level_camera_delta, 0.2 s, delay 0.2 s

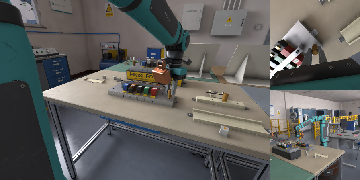R 172 237 542, 0 100 0, 63 0 -78, 21. Base. Camera 1107, 0 39 92, 100 -1 0

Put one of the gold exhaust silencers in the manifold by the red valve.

R500503500500500500480 B500500500
